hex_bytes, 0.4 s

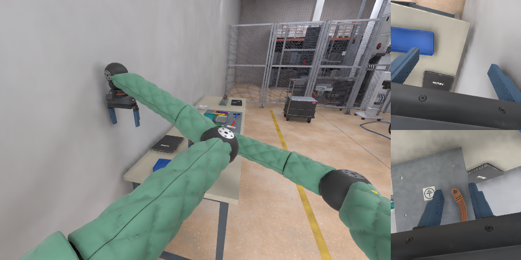R -12 488 865, -49 62 62, -79 0 -62, 40. L -314 284 709, 0 100 0, -96 0 28, 110. Camera 574, 0 41 91, 100 0 0

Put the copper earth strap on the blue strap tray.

7FC80980F7FF8007FFFEF8018008038008007FE000
